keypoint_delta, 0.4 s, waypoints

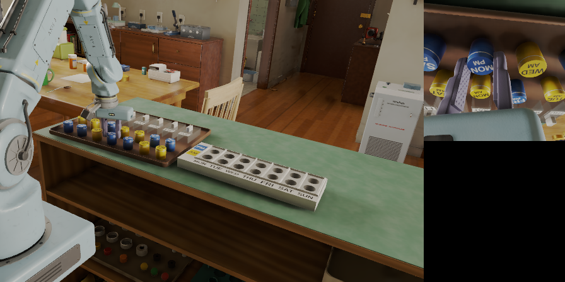R -287 429 1004, 0 100 0, -99 0 10, 29. Base. Camera 469, 3 39 92, 100 -8 0

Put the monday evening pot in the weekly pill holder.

R539451493495500499505500505
